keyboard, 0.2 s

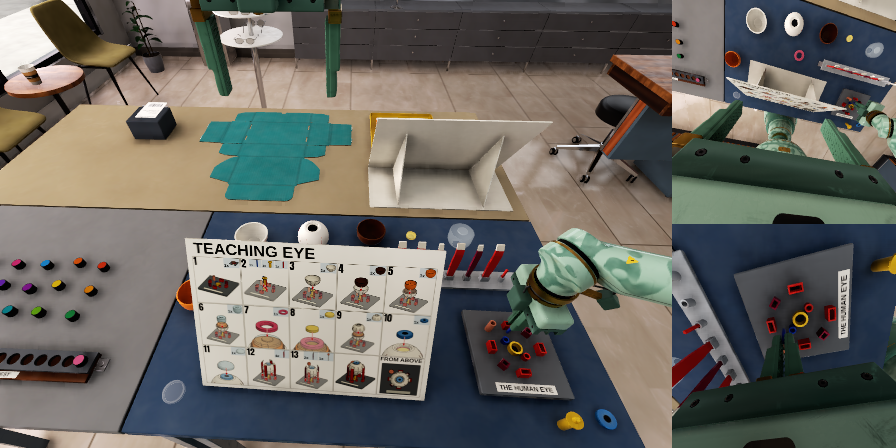R 351 581 270, 1 100 1, -4 1 -100, 4. L -66 154 355, 0 100 -1, 100 0 -3, 110. Base. Camera 660, 0 74 67, 100 0 0

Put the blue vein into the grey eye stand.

R> f1 s3 x4
